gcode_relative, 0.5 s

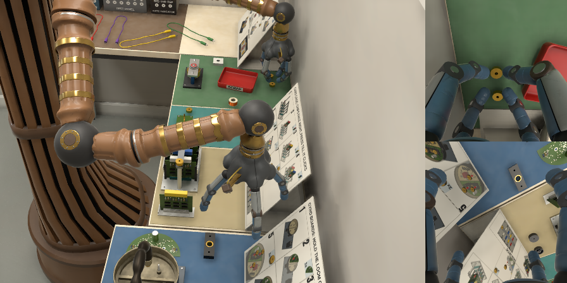R 445 -679 1013, 0 0 -100, 0 100 0, 195, tips 0 -110 179, 109 0 179, 0 109 179, -109 0 179. L 790 84 856, 0 0 -100, -85 -52 0, 38, tips 0 29 179, 29 0 179, 0 -29 178, -29 0 178. Base. Camera 143 -1465 1973, 19 72 -67, 98 -21 5

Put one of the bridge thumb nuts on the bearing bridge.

T2 G91 G1 X-0.4 Y-0.3 Z-32.1 A0.0 B0.0 C0.0 S38.0
